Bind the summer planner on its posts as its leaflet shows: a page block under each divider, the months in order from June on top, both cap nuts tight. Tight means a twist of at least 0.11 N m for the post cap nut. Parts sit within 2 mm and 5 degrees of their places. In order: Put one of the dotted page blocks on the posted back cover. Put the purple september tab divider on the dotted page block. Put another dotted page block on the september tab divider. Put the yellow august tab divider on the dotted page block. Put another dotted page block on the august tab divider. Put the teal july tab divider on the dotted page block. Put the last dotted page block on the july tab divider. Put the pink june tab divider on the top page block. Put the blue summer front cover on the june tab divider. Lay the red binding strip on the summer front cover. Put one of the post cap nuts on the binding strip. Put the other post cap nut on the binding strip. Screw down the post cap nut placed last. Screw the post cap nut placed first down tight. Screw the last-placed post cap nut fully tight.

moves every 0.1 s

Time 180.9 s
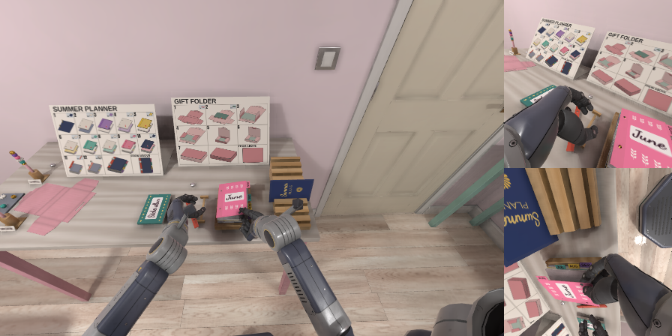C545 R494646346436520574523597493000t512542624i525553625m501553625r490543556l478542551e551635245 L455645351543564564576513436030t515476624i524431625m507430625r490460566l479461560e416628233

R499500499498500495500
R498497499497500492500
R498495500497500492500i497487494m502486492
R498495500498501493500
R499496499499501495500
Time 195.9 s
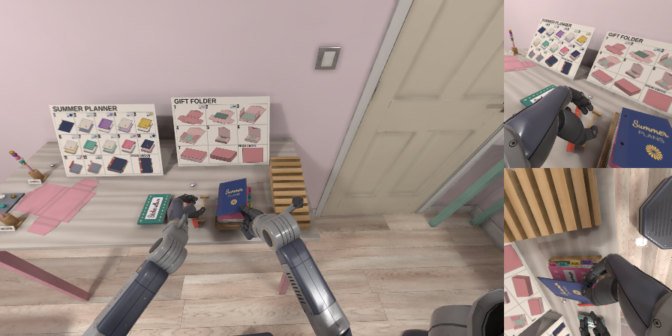C545 R494642345437521575525597494000t515539624i522551625m507552625r490543556l478542551e550635245 L455645351543564564576513436030t515476624i524431625m507430625r490460566l479461560e416628233

hold
hold
hold
R501501499501501501500
R502502498503501502500
R502504498504501502500
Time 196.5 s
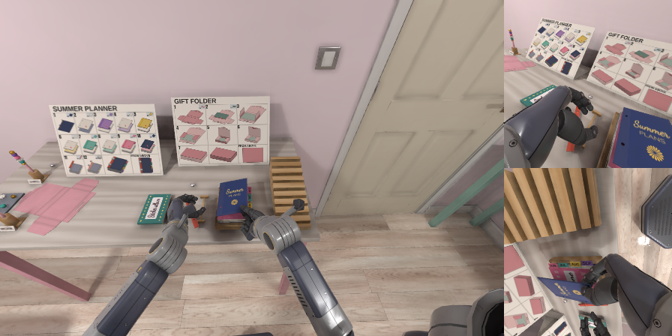C545 R495643345437517576523597497000t515539624i522551625m507552625r490543556l478542551e552635244 L455645351543564564576513436030t515476624i524431625m507430625r490460566l479461560e416628233

R501504499503500502500
R501504499502500501500
R501503499t502521492i499490496m498491495
R500503499501500499500
R500503499500500498500
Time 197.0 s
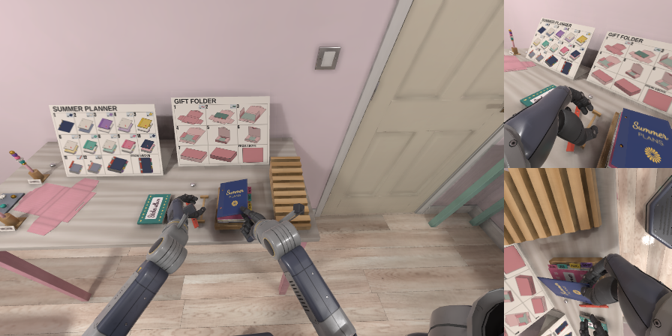C545 R495645345438515577523597499000t515539624i523551626m506552625r490543556l478542551e554635242 L455645351543564564576513436030t515476624i524431625m507430625r490460566l479461560e416628233

R499501499499500496500
R499497499498500494500
R499496499498500493500
R498495500498500493500
hold
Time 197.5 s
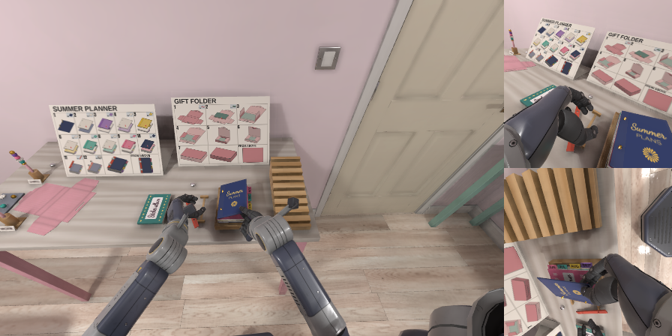C545 R494644345440525576533594496000t515539624i524551626m506552625r490543556l478542551e550635245 L455645351543564564576513436030t515476624i524431625m507430625r490460566l479461560e416628233

R500498499
hold
hold
hold
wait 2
R500498499495502495500t501511496i499495498m500495498
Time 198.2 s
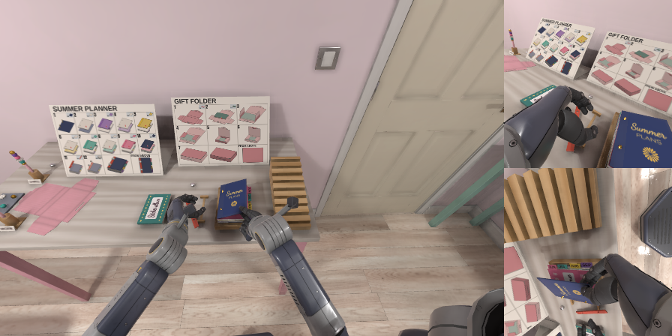C545 R494645345441527576535594494000t515539624i524551626m506552625r490543556l478542551e549635246 L455645351543564564576513436030t515476624i524431625m507430625r490460566l479461560e416628233

R500497499489504490500t500501500i500499500m500499500
R500499499487504488500t500498500i500502500m500501500
R501501498487504488500t500497500i500503500m500503500
R502502496488504489500t500497499i500506500m500504499
R505502493490504491500t500494500i501508500m500507500r500499502l500499501
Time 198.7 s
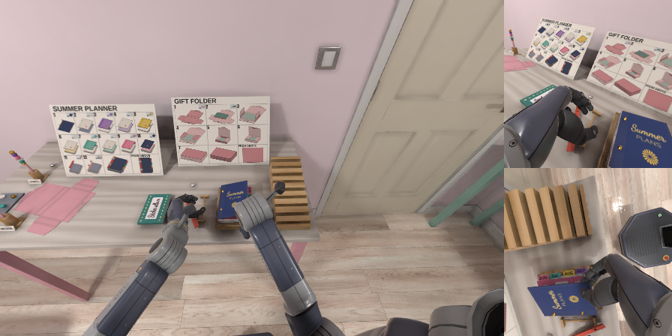C545 R495646344455555570552580471006t515536624i524556626m506556625r490543556l478542551e536633256 L455645351543564564576513436030t515476624i524431625m507430625r490460566l479461560e416628232

R509501489493503494500t500496500i500506500m500506500r500498506l501498505
R511498487496500496500t500498500r500499504l500499504
R511487489502495494500r500499503l501498504
R511475493507490492500r500499505l500499504
R510470494508487491500l501499504
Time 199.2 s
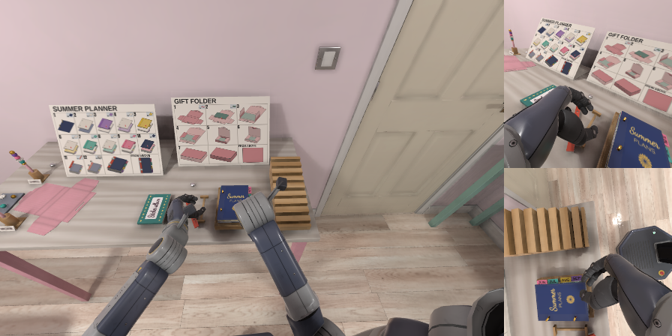C545 R501639339456559568564573477013t515533624i524561626m506561625r490540563l478539557e536633256 L455645351543564564576513436030t515476624i524431625m507430625r490460566l479461560e416628233

R509471495508487491500r500500504l500501503
R508475497509487491500l501500502
R507480498509487491500r500500501
R506485499509487491500
R506488500509487491500
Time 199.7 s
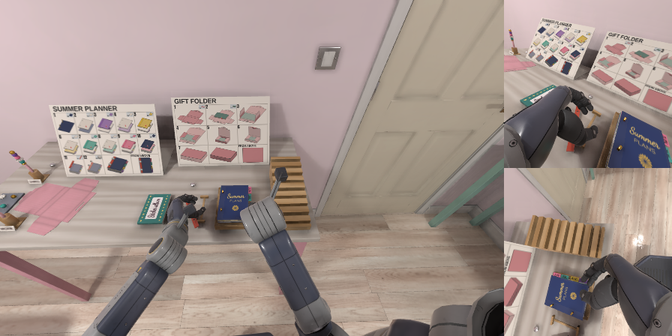C545 R504627338449557565578562507013t515533624i524561626m506561625r490540566l479539560e539634255 L455645351543564564576513436030t515476624i524431625m507430625r490460566l479461560e416628233

R504490500509487491500
R504492500509488491500
R504493501509487491500
R504494501509487491500
R503496501509487491500
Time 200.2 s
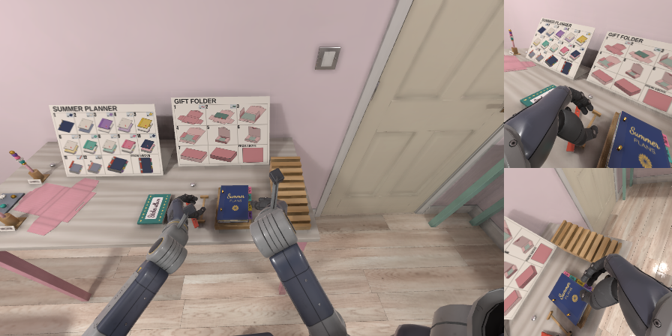C545 R506624338443556561582544537013t515533624i524561626m506561625r490540566l479539560e546635250 L455645351543564564576513436030t515476624i524431625m507430625r490460566l479461560e416628233

R503496501509487491500
R503496502509487491500
R503497502509487491500
R502498502509487491500
R502498502509488492500
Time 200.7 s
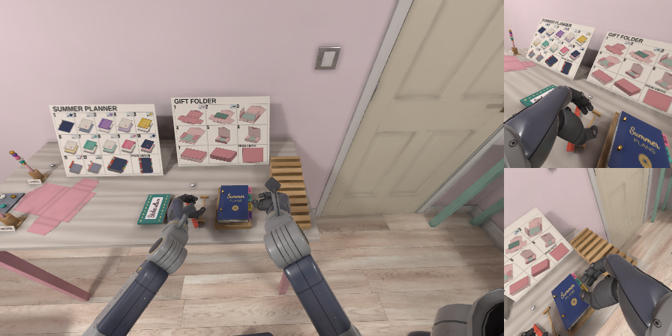C545 R507622340438556555575521562013t515533624i524561626m506561625r490540566l479539560e553635244 L455645351543564564576513436030t515476624i524431625m507430625r490460566l479461560e416628233

R503498502508488492500
R503498502508487491500
R502498502509487491500
R502498502509487491500
R502498502509487491500
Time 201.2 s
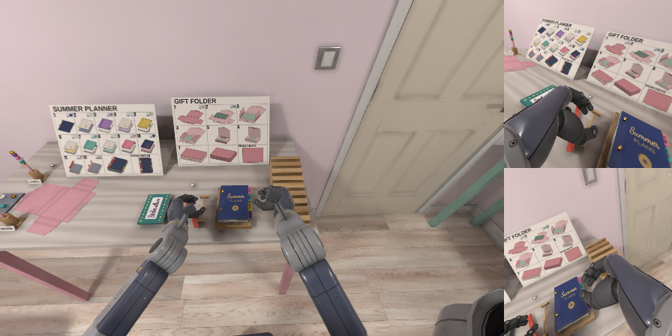C545 R507622341435559548559498581013t515533624i524561626m506561625r490540566l479539560e559635238 L455645351543564564576513436030t515476624i524431625m507430625r490460566l479461560e416628233

R502498502509487491500
R502498502508488492500
R502498501507490493500
R502499500505493495500
R501499500503496498500
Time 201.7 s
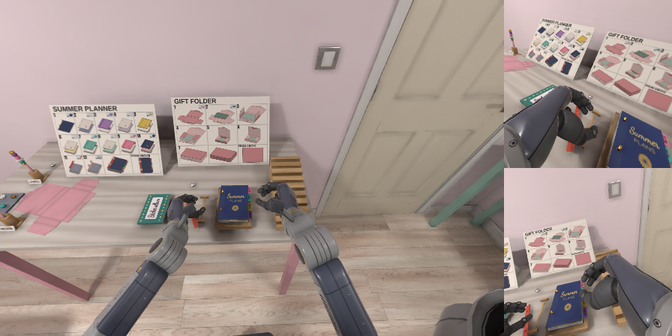C545 R508621342434562544541481589013t515533624i524561626m506561625r490540566l479539560e561634234 L455645351543564564576513436030t515476624i524431625m507430625r490460566l479461560e416628233

hold
hold
R500500499500500500500
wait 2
L499494500495494498500
L497489502489489496500t501495499i500502499m499503499r500500499l500499499e521509517
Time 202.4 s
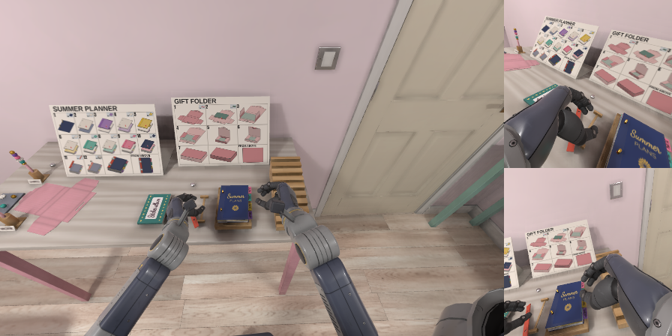C545 R508621342434561544541480589013t515533624i524561626m506561625r490540566l479539560e561634234 L454643351540567563580508440030t515476624i524431625m507430625r490460566l479461560e418629234

L498492501487488495500t500501500i500499500m499500500r500501500l500499500e521508523
L497497501487488495500t501495499i500502500m500503499r500500499l500500499e511503528
L496498501487487495500t501490498i499504500m500505499r500500497l501500498
L495497502487487496500t501485497i499508499m500507498
L495497503487488496500t499504501i500499500m500498501r500500501l500500501
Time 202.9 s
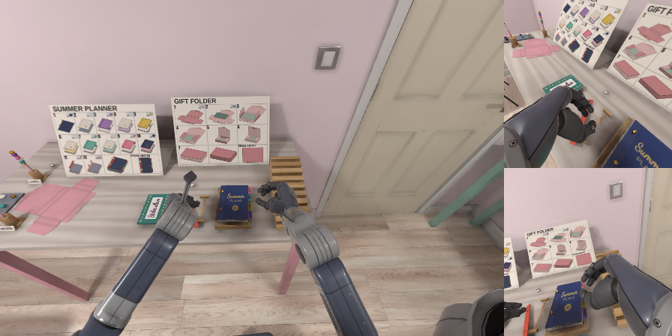C545 R508621342434561544541480589013t515533624i524561626m506561625r490540566l479539560e561634234 L451642352533578553591487462011t516463622i523437624m506437624r490460563l479461557e422629250

L496498503487488495500l500500502
L496498502487487495500i501495501
L496498502487487496500
L496498503487488496500
L495499503487488495500
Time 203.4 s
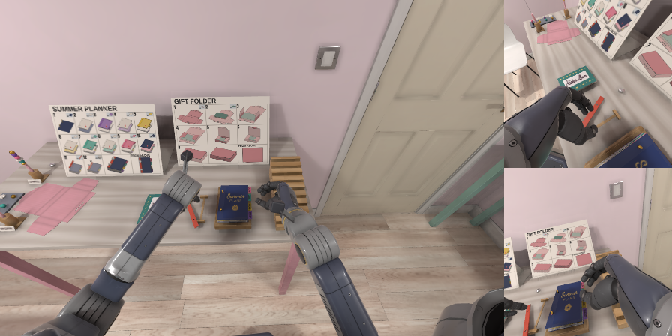C545 R508621342434561544541480589013t515533624i524561626m506561625r490540566l479539560e561634234 L449642353530587540595472490028t514474624i524431625m506432625r490460566l479461559e421622269

L495499503487488495500e502484527
L495500502487488495500e503483526
L495500502487488495500
L495501502487488496500
L495503503486488496500
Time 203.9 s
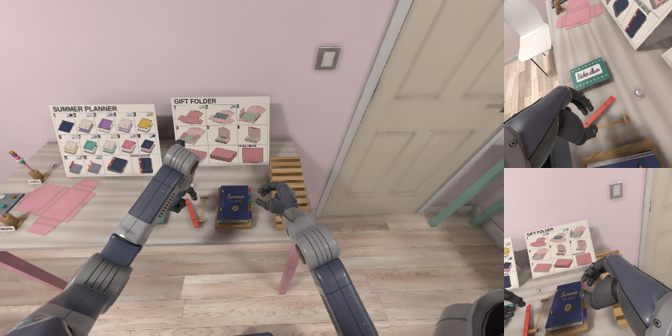C545 R508621342434561544541480589013t515533624i524561626m506561625r490540566l479539560e561634234 L446643354530592524591465521028t514474624i524431625m506432625r490460566l479461559e423615281

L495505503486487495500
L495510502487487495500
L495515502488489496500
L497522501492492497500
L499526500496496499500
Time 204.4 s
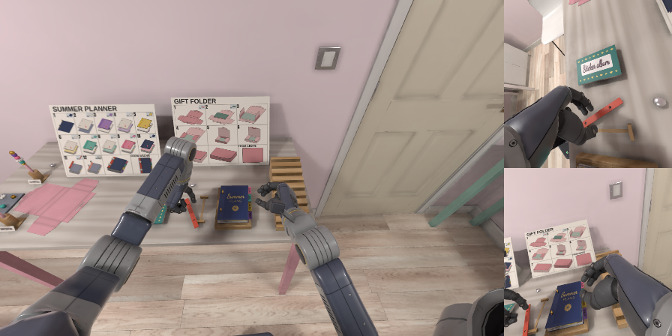C545 R508621342434561544541480589013t515533624i524561626m506561625r490540566l479539560e561634234 L444652355534593511582465545028t514474624i524431625m506432625r490460566l479461559e428609289

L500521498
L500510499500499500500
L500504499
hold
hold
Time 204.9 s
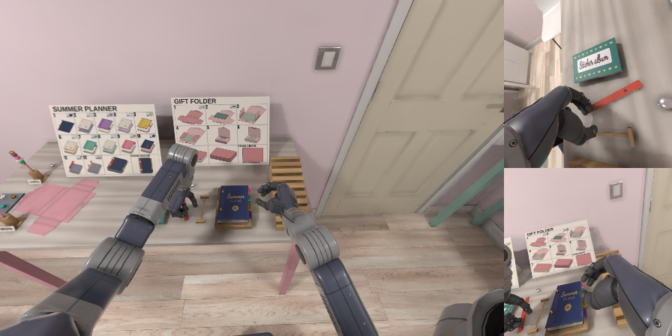C545 R508621342434561544541480589013t515533624i524561626m506561625r490540566l479539560e561634234 L444656355534593510581465547028t514474624i524431625m506432625r490460566l479461559e429611288

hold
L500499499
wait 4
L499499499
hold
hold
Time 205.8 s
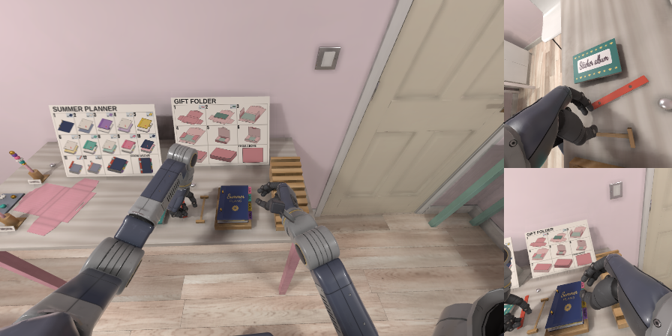C545 R508621342434561544541480589013t515533624i524561626m506561625r490540566l479539560e561634234 L444656355534593510581465547028t514474624i524431625m506432625r490460566l479461559e429611288

hold
L496493506499502505500
L491489512498504511500
L488491516497504513500
L486496518497504514500
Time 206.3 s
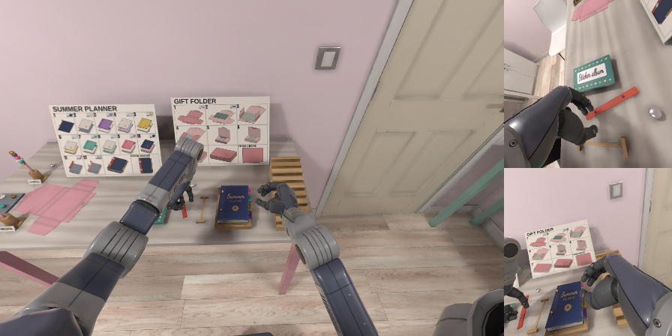C545 R508621342434561544541480589013t515533624i524561626m506561625r490540566l479539560e561634234 L439653361520598505588480543028t514474624i524431625m506432625r490460566l479461559e431605294

L486500518497505515500
L487503516497505514500
L491506511498503510500
L495509505499502506500
L498508502500501504500
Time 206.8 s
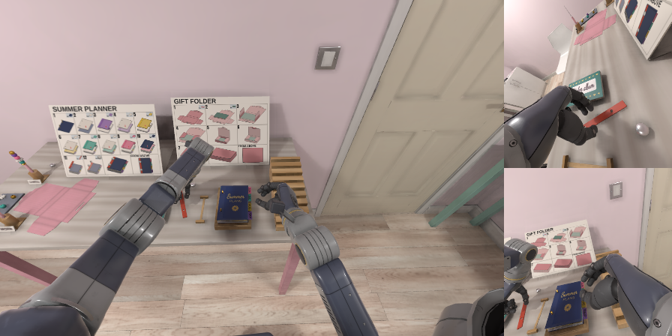C545 R508621342434561544541480589013t515533624i524561626m506561625r490540566l479539560e561634233 L432657367501600500593499538028t514474624i524431625m506432625r490460566l479461559e440595302

L499505500
hold
hold
hold
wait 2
L500504498500501500500
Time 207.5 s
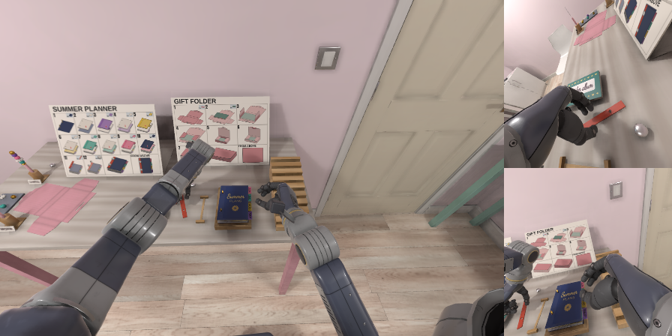C545 R508621342434561544541480589013t515533624i524561626m506561625r490540566l479539560e561634233 L432658368500600500593500538028t514474624i524431625m506432625r490460566l479461559e442595302

L499508498
L499508499
L500506499
L501503499
L500501498
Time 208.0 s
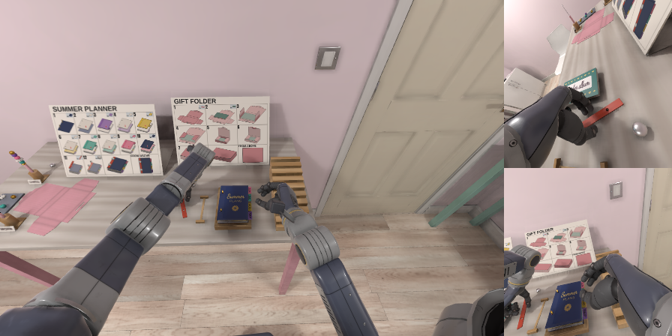C545 R508621342434561544541480589013t515533624i524561626m506561625r490540566l479539560e561634234 L432662368500600500593500537028t514474624i524431625m506432625r490460566l479461559e443595302

hold
Lt501501500
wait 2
Lt500496500i500505500m500505500
hold
Li500505500m500505500
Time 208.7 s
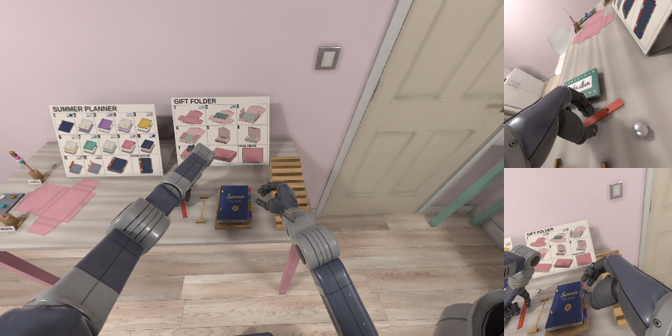C545 R508621342434561544541480589013t515533624i524561626m506561625r490540566l479539560e561634234 L432662368500600500593500537021t515472624i524435625m506436625r490460566l479461559e443595302

Lt500497500i500506500m500505500
Lt500497500m500505500
Li500506500m500505500
Lt500497501i500507500m500505500
Lt500497501i500507500m500505500
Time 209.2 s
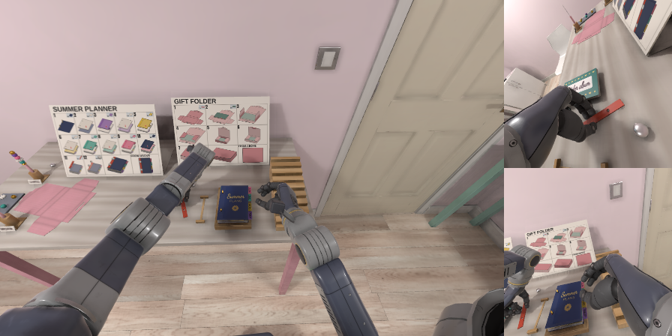C545 R508621342434561544541480589013t515533624i524561626m506561625r490540566l479539560e561634234 L432662368500600500593500537011t515468625i524442626m506443626r490460566l479461559e443595302

Lt500496500i499507499m500505500
Lt500497499i499503499m500501499
Lt500493497i499504498m500502498r500500499l500500499
Lt501491497m500503498r500500497l501500497
Li499504499
Li499504499r500500497
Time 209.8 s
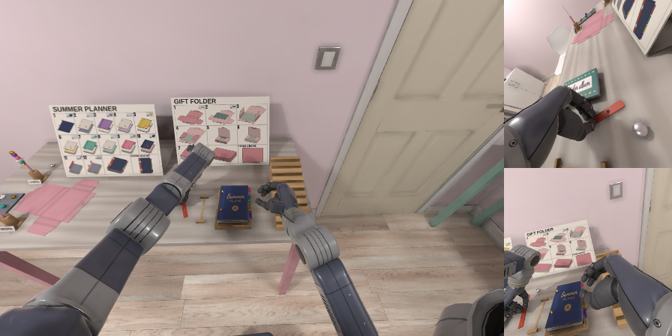C545 R508621342434561544541480589013t515533624i524561626m506561625r490540566l479539560e561634234 L432662368500600500593500537003t515464623i524446625m507446625r490460563l479461557e443595302

Lr500500497l500500498
L500498499
L500494499r500500497l500500498
L500485499
L500477498t500496499r500499498l500499498
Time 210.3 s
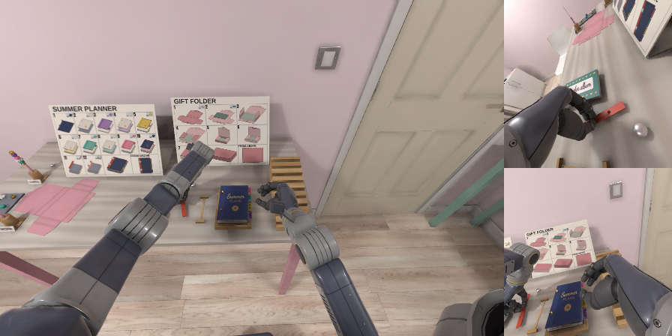C545 R508621342434561544541480589013t515533624i524561626m506561625r490540566l479539560e561634233 L432659368500600500593500537001t515463623i523449625m507445625r490460560l479461554e442595302

L500473498
L501473498500501500500r500499499e490494502
L505472498500502500500r499499499l500499499
L512473497500504500500
L526480494500507500500r500499499
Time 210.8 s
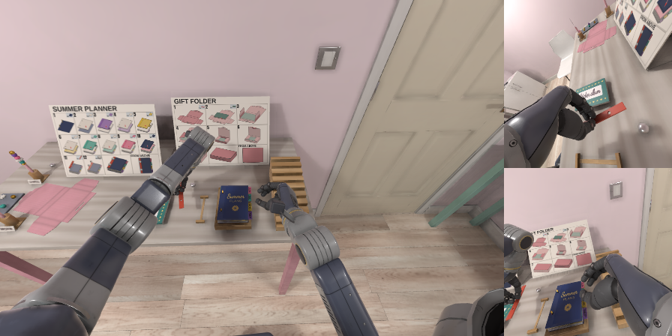C545 R508621342434561544541480589013t515533624i524561626m506561625r490540566l479539560e561634233 L435644367500600500594500534001t515463623i523449625m507445625r490459558l478459552e436594302

L539488491500510500500r500499499
L545495490500511500500
L547499490500512500500e514501501
L546500490500512500500e511495504
L543500490500511500500e513494505
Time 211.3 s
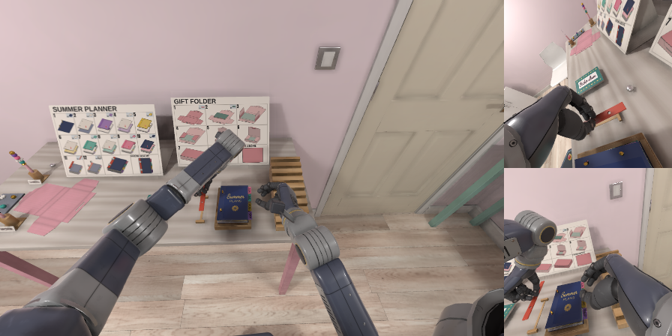C545 R508621342434561544541480589013t515533624i524561626m506561625r490540566l479539560e561634234 L459641363500600501599500513001t515463623i523449625m507445625r490458557l478459552e442595302

L531504493499508500500e513498501
L519507495499505499500e509501499
L510507497500503499500
L504503498
L501501499500501500500
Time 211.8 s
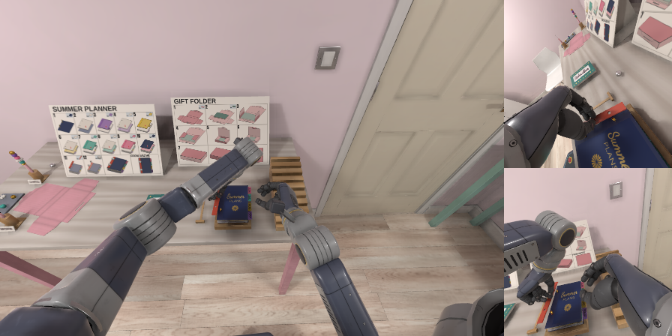C545 R508621342434561544541480589013t515533624i524561626m506561625r490540566l479539560e561634234 L469644361500600500600500504001t515463623i523449625m507445625r490458557l478459552e446596302

L500500499
hold
hold
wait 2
L503500498501497500500
L507500497502495501500
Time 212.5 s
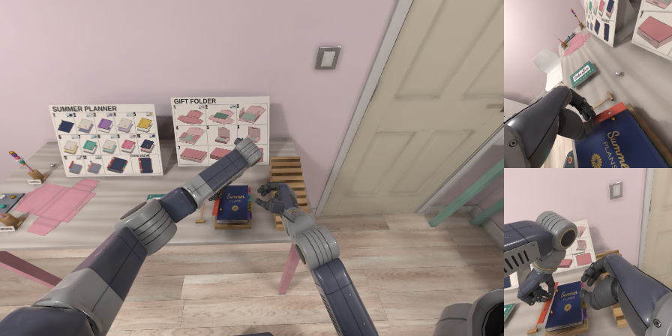C545 R508621342434561544541480589013t515533624i524561626m506561625r490540566l479539560e561634234 L470644360500600501600500505001t515463623i523449625m507445625r490458557l478459552e447596302

L507501498501495501500
L505501498501496501500
L502501498
hold
hold
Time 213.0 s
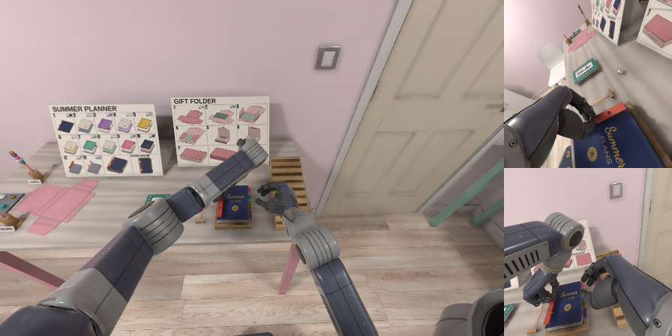C545 R508621342434561544541480589013t515533624i524561626m506561625r490540566l479539560e561634234 L472645360498600502599502511001t515463623i523449625m507445625r490458557l478459552e450595302

L500499499
hold
L500501500
L500502500
L500503499
L500504499
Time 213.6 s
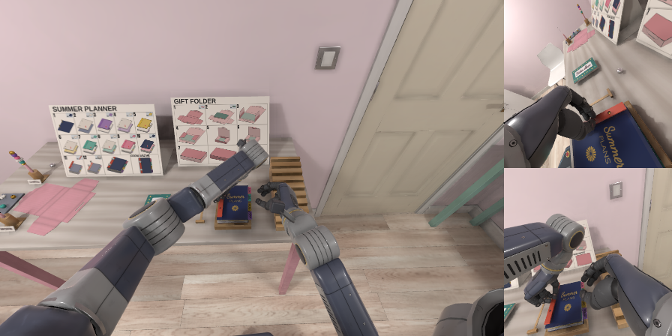C545 R508621342434561544541480589013t515533624i524561626m506561625r490540566l479539560e561634234 L472646360498600502599502511001t515463623i523449625m507445625r490458557l478459552e451595302

L499503499
hold
hold
hold
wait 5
L499500499501501501500
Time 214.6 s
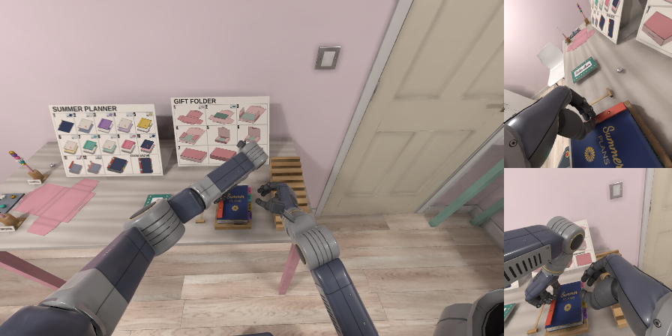C545 R508621342434561544541480589013t515533624i524561626m506561625r490540566l479539560e561634234 L472647360498600502599502511001t515463623i523449625m507445625r490458557l478459552e451596302

L499501499501501502500
L499502499
L500501498
L500501498
L499502499
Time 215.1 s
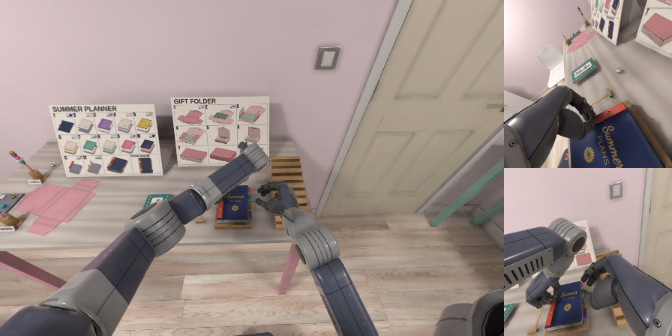C545 R508621342434561544541480589013t515533624i524561626m506561625r490540566l479539560e561634234 L472648360496600503599503510001t515463623i523449624m507445625r490458557l478459552e451596302

hold
hold
L499501500
L499500500
hold
L498500498
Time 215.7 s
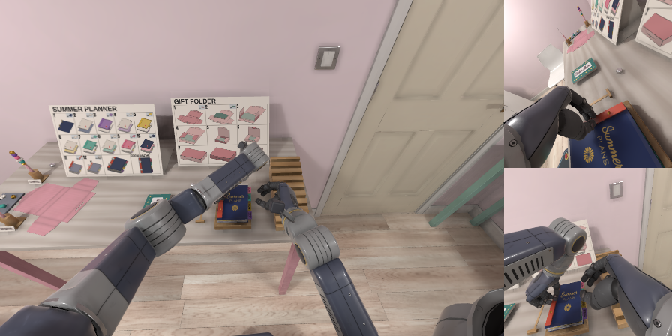C545 R508621342434561544541480589013t515533624i524561626m506561625r490540566l479539560e561634234 L472648361497600503599503510001t514463623i523449624m507445625r490458557l478459552e451596302

L499500497
hold
L501500498
L501500499
L500501500
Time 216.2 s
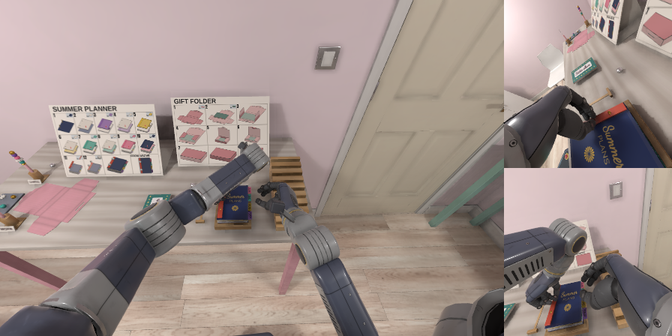C545 R508621342434561544541480589013t515533624i524561626m506561625r490540566l479539560e561634234 L472648360496600503599503510000t515463623i523449624m507445625r490458557l478459552e452596302

L499501500
hold
L499501499
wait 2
Lt501498499i500499500m499501499r500500501
Lt500504500i501491501m500494500r500500503l500500502
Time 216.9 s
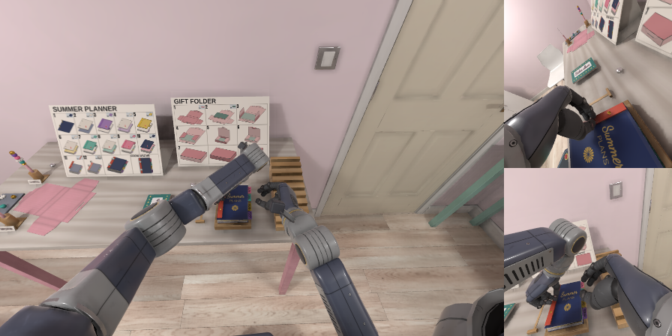C545 R508621342434561544541480589013t515533624i524561626m506561625r490540566l479539560e561634234 L472648360496600503599503510001t515463623i523449624m506445625r490458557l478459552e452596302

Lt500511501i500487501m500487501r500501504l501502506
Lt500514502i501483501m500487501r500502507l500501504
Lt500513501i500487500m500490500
Lt500507500m500495500l500500502
Lt500502500i500497500r500500502
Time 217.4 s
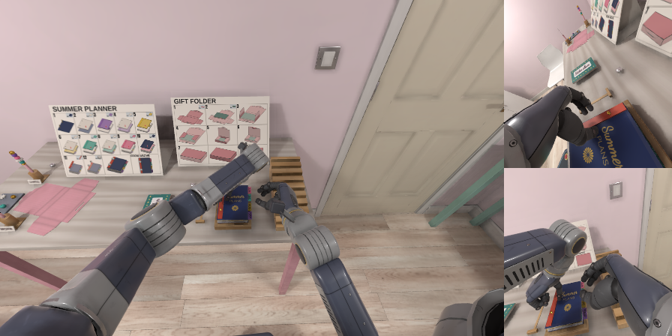C545 R508621342434561544541480589013t515533624i524561626m506561625r490540566l479539560e561634234 L472648360496600503599503510032t515478624i524430625m506431625r490460565l478460557e452596302

Lt500499500
L500498499l501500501
L500496499
L500492499
L499486499
